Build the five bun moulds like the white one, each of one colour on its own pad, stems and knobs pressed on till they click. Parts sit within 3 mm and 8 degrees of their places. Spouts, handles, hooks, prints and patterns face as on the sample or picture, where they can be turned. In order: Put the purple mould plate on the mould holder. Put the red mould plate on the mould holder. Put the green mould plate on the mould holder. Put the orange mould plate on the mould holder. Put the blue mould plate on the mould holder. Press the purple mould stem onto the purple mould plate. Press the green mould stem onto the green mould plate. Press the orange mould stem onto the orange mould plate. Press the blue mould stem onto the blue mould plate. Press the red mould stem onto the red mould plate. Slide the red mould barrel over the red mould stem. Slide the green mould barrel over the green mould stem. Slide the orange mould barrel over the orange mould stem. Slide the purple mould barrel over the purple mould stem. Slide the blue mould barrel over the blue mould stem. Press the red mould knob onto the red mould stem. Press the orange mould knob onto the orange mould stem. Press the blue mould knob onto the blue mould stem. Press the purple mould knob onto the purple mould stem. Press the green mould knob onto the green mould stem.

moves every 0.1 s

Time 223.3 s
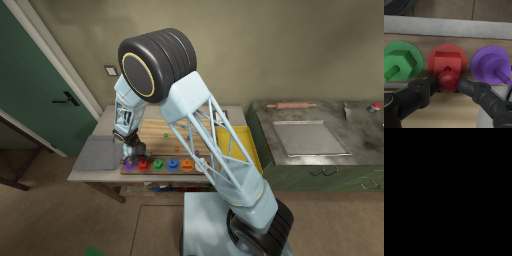C551 R420698353497600501400497502022t500476675i530595676m500522676r470608671e482535321

R500500500t500499500m500499500
R500499500m500501500
hold
Rt500500499
Rt500499500m500501500
Rt500495500i500502499m500504500r500501499
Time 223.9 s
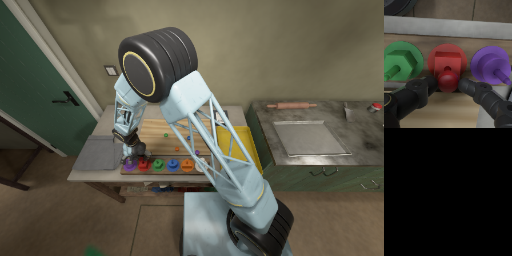C551 R420697353497600500400497502028t500473675i530595676m500525677r470608671e482534321

Rt500493501i500515492m500507501r500508494
Ri500517491r500511492
R500499501t500497501i500516490m500503501r500511492
R502492502t500496500i500515489m500503500r500506495
